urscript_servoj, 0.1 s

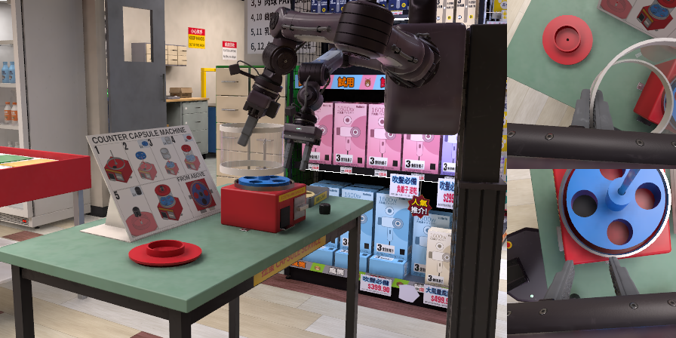R joints 102 41 -110 126 -56 -6 -80, 396 -52 161, 15 30 -94, 95 -31 6, 46. L joints 123 75 -109 130 -83 -6 -31, 449 300 271, 40 4 -92, 9 -100 0, 4. Torso joints 719. Base. Camera 66 1577 420, 27 -95 -16, -96 -27 1
servoj([1.7871, 0.7213, -1.9243, 2.1997, -0.9858, -0.1091, -1.4049]) # right
rq_move(148) # right
servoj([2.1405, 1.3067, -1.8959, 2.2618, -1.4435, -0.1025, -0.5416]) # left
rq_move(245) # left
set_torso([0.719])
set_base([0.000, 0.000, 0.0000])

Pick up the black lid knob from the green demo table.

servoj([1.8105, 0.7307, -1.9648, 2.2369, -1.0380, -0.0763, -1.5211]) # right
servoj([2.3314, 1.1904, -1.9663, 2.2343, -1.4440, 0.0518, -0.5233]) # left
rq_move(255) # left
set_base([0.000, 0.000, 0.0001])
